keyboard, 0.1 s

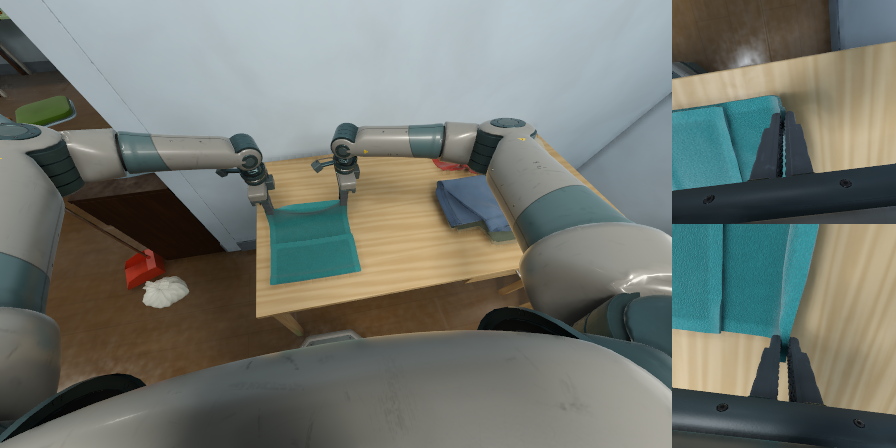R 25 636 505, -1 100 4, -16 -4 99, 10. L -230 636 461, -1 100 3, -17 -4 99, 4. Base. Head -9 57. Camera 1523, 0 84 54, 100 0 0

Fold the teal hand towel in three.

R> d1 r6 s10 i1 x5 L> d2 r6 s10 i1 x3
